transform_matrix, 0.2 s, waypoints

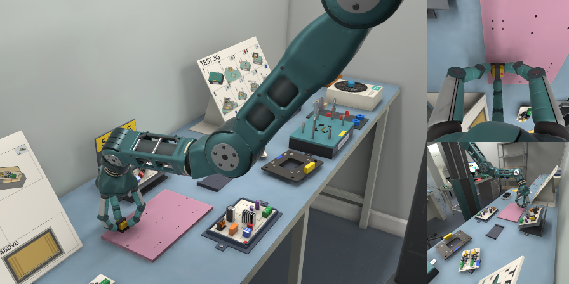R 567 122 35, 0 1 -100, -95 30 0, 31, tips 0 -24 152, 20 12 152, -21 12 152. Base. Camera -229 600 692, 63 -63 -44, -71 -71 0
matrix: -0.299 -0.954 -0.001 0.567 -0.954 0.299 0.006 0.122 -0.005 0.003 -1.000 0.035; gripper: 0.031; thumb: 0.000 -0.024 0.152; index: 0.020 0.012 0.152; middle: -0.021 0.012 0.152
base: 0.000 0.000 0.000

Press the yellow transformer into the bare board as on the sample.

matrix: -0.300 -0.954 0.001 0.567 -0.954 0.300 0.006 0.122 -0.006 0.001 -1.000 0.033; gripper: 0.022; thumb: 0.000 -0.020 0.152; index: 0.016 0.009 0.152; middle: -0.016 0.010 0.152
